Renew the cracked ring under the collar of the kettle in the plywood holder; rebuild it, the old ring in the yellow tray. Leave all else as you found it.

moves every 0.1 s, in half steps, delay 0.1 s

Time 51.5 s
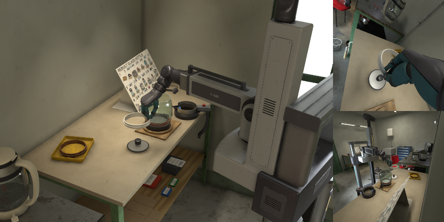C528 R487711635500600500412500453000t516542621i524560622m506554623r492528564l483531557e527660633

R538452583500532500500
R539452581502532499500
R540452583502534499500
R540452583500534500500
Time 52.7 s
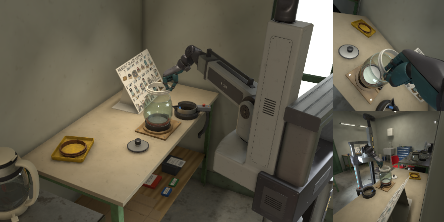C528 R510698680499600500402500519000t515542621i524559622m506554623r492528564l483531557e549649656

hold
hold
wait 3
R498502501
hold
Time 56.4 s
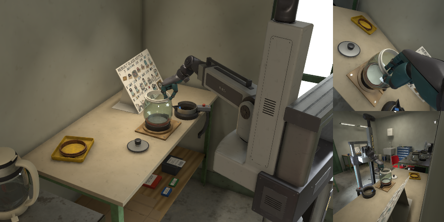C528 R509707676498600504402497520014t515535621i523566623m506562623r492528566l482531558e549658650

Rt500496501i500500499r499502508l500501505
R500496502r499502506l500500503
R500474502t500497500i500503500m500504500r499502505l500501502
R503450505502500500500t500493500i500507500m500507500r500501503l500501506
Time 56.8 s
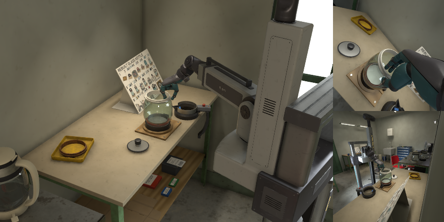C528 R509706676498600504402497520023t515528622i523567623m506567623r491530575l482531565e549658650

R518438519504498499500t500490500i500510500m500510500
R539444538506494499500t500489500i500511500m500511500r500500501
R557480556507494497500t500489500i500511500m500511500
R567522565507494497500t500489500i500511500m500511500
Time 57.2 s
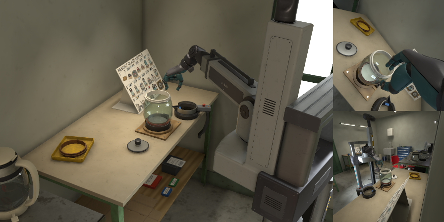C528 R515694682498600508402497517047t515517622i523579623m506579623r491531578l482532570e553648653

R569546567507494497500t500489500i500511500m500511500
R567556567509494498500t500489500i500511499m500511500
R563558564509494498500t500489500i500510498m500511500
R564558562509494496500t500489500i500510498m500511500
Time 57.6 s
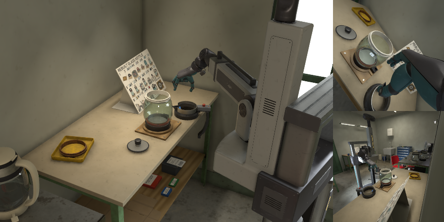C528 R530705697499599513401497512075t515503622i523593622m506593623r491531578l482532570e564654665

R564558560509494496500t500489500i500509498m500510500
R564560562509494496500
R564560562509496498500
R564560562507496497500
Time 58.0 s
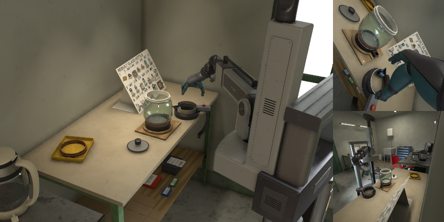C528 R545718711499598520400498507093t515491622i523603619m506604623r491531578l482532570e575665677

R560556559507494496500
R557552554509494496500
R543540543
R527528527504498499500
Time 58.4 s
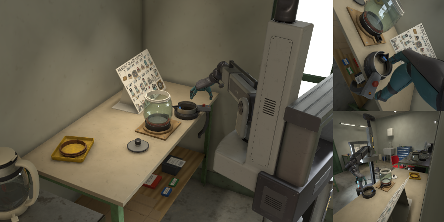C528 R558730723500597525400499503093t515490622i523604619m506604623r491531578l482532570e586676688

R513512513
R503502503500500498500
R498500500
hold
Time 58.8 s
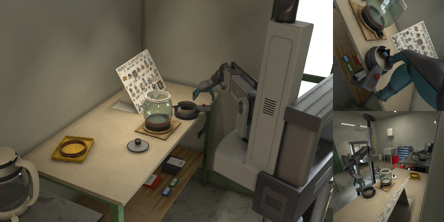C528 R561733726500597526400500502093t515490622i523604619m506604623r491531578l482532570e590679691

hold
R498526500500498500500
R496552499500496500500
R496558499500496500500
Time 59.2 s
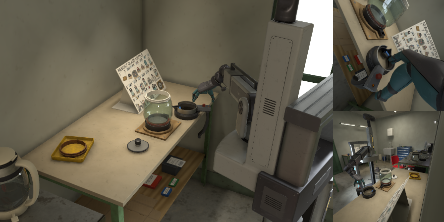C528 R561737726500597526400500501093t515490622i523604619m506604623r491531578l482532570e589681691

R498552500t500501500i500499501m500499500
R502540500t500505500i500495502m500495500
R504530501t500508500i500492503m500492500
R502516500t500510500i500491503m500490500
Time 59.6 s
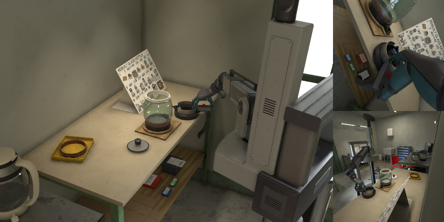C528 R561747726500597526400500500092t515494622i523600620m506601623r491531578l482532570e590691692

Rt500505500i500499500m500496500
Rt500506501i500496501m500499500r500500498
Rt501517501i500490502m500494500r500499496l501500497
Rt502529500i500484503m500487500l501499496
Rt502531499i500483503m500485500r500499496l502499496
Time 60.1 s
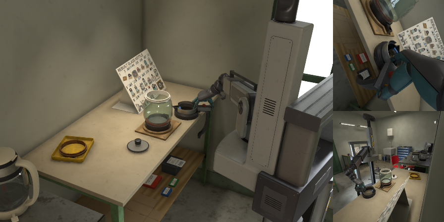C528 R561748726500597526400499500086t515497622i523599620m506597623r491531576l482532568e590692692

Rt502532499i500483503m500485500r500499496l502500496
Rt502532499i500483503r500499496l501500496
Rm499485500r500499496l501499496
Rr500499496l500499496
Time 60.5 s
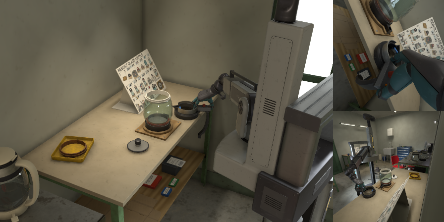C528 R561748726500597526400499500085t515497622i523598621m507596623r492530572l484531562e590692692

Rr500499496
Rr500499496l500500498
Rt503533499r500500496l500501498
Rr500500496
Rr500500496
hold
Rr500500497
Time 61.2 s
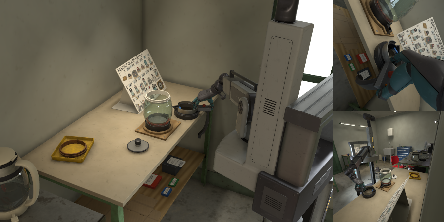C528 R561748726499597526400499500085t515497622i523598621m506596623r492528565l483531557e590692692

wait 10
R500500502
R500488500
R500470500i500484503
R502446499
R507428496
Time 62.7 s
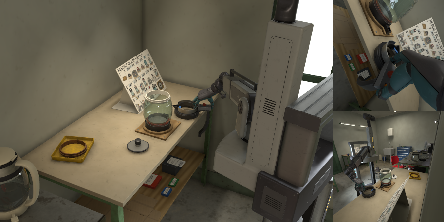C528 R561745726500597526400500500084t515497622i523598621m506596623r492528564l483531557e590690692

R510412494500502500500
R510400492t502534498
R510396492
R510394492
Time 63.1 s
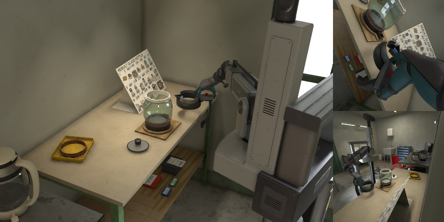C528 R564726724501597526400500501084t515497622i523597621m506595623r492528564l483531557e592673689

R506398493500502502500
R500404492
R485422493500494500500m499487500
R471448491500486500500
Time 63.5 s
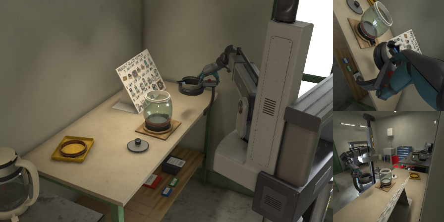C528 R565703722500597526400500502084t515497622i523597621m506595623r492528564l483531557e593654687

R461466493500476500500i500486502
R452478493500466502500
R445486491500462502500
R437492490500464500500
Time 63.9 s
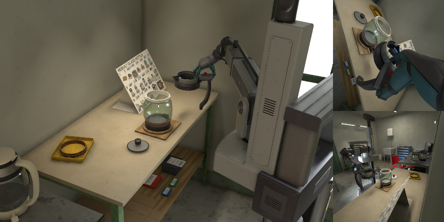C528 R557694720496596526401500484084t515497622i524597621m506596623r492528564l483531557e587647690

R432494491498464500500
R432496491498462501500i499486502
R434496491500464502500
R434494491500464502500
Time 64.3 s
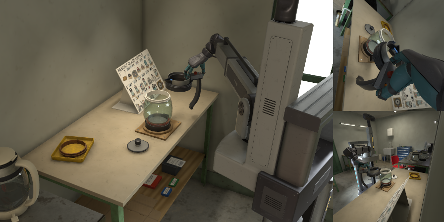C528 R543693718489597523410501456084t515497622i524597621m506596623r492528564l483531557e575646697

R432494491500462502500
R432496491500462502500
R432496491498464500500
R432494491498464500500
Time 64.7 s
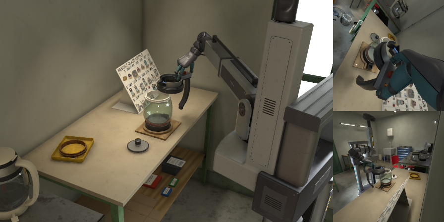C528 R528693716483596520426501432084t515497622i523597621m506596623r492528564l483531557e560645703

R434494491500464502500m499486499
R439496488500466502500
R448502478500474502500
R456506467498484500500
